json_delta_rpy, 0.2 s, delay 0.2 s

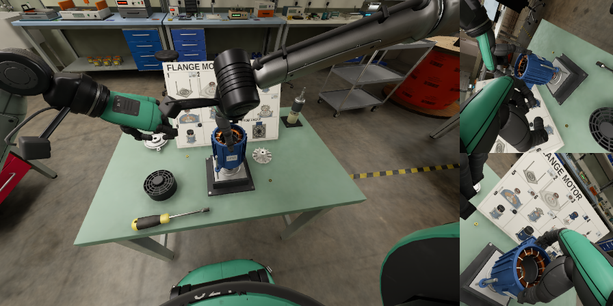R 446 -63 208, 5 -13 -99, 100 3 4, 85, tips 15 -3 125, 24 96 126, 7 98 126, -10 43 56, -22 42 51. L 441 112 219, 37 -4 -93, 9 100 0, 12, tips 17 -28 106, 18 -66 108, 7 -44 74, -10 -40 66, -21 -39 60. Base. Head -9 42. Camera 135 -13 494, 64 -12 -76, -16 -99 2

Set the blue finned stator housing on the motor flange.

{"right": {"position": {"x": 0.7, "y": -0.6, "z": -1.3}, "grip": 0.73}}
